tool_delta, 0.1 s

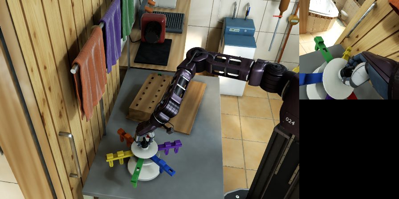R -5 937 825, 0 100 0, -99 0 -12, 23, tips 11 21 104, 20 57 105, 5 55 105, -8 34 49, -18 34 44. Base. Camera 1093, 1 65 76, 100 -2 0

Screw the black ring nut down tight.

R501501499499500554485t504515496i499494498m500493497r500500500l500501499 B500500500
